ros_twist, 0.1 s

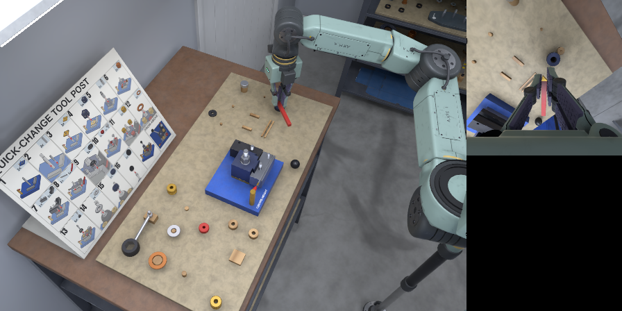R 691 -225 87, 0 -1 -100, -68 -73 1, 9. Base. Camera 421 551 906, 28 -53 -80, -87 -48 1

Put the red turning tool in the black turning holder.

twist: {linear: {x: 0.068, y: 0.232, z: 0.054}, angular: {x: -0.02, y: -0.01, z: 1.11}}
gripper: {position: 0.000}
cmd_vel: {linear: {x: 0.000, y: 0.000}, angular: {z: 0.00}}
